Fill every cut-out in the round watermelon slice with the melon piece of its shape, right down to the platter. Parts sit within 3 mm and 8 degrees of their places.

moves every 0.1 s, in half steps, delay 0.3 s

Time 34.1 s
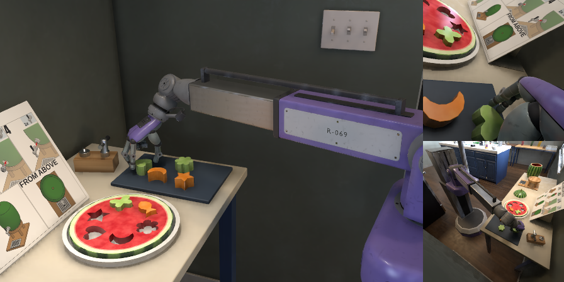C524 R445649541500600500410500456056t515513622i524586623m506583623r492531578l482532570e487597540

Rt500502500i500494500m500495500
Rt500502500i500493500m500495500
Rt500498500m500501500
Ri500495500
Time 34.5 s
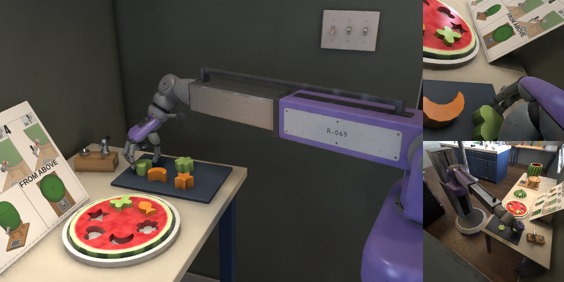C524 R445649541500600500410500456050t515516622i524582623m506577623r491531578l482532570e487597540

Rt500502500i500499500m500498500
Rt500508499i500498500m500495499r500499497l501500498
Rm500495499r500499496l501499496
Rt501508499i499496500m500495499r500499496
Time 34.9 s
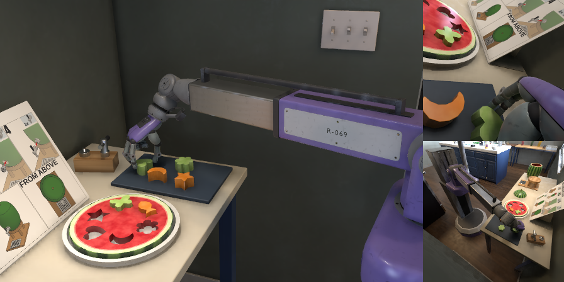C524 R445649541500600500410500456049t515514622i524576623m506577623r491531578l482532570e487597540

Rr500499496l501499496
Rr500499496l501500496
Rr500499496l501500496
Rr500499496l501500496
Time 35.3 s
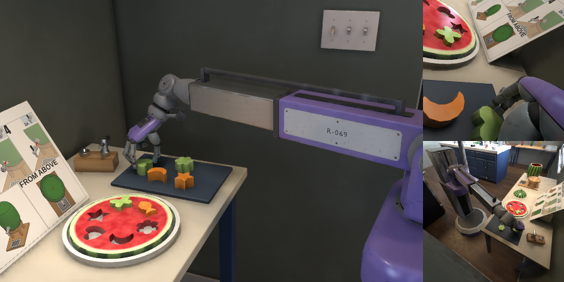C524 R445649541500600500410500456045t515516622i524577623m506575623r492530574l483531566e487597540

Rt500508499r500499496l501500497
R502490499
R502476499r500500497
R500460494500504502500
R498444485500514502500
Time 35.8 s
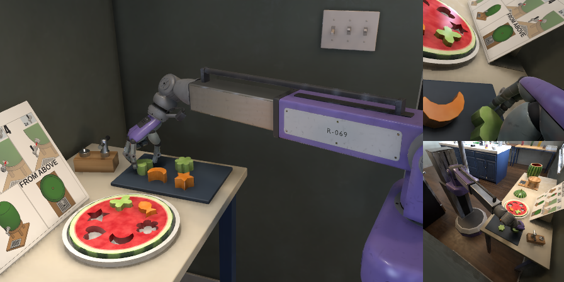C524 R445649541500600500410500456045t515516622i523577623m506575623r492529569l483531560e487597540

R494442466500530500500r500500497
R491454444500548500500
R486474431500562500500
R484486424500568500500
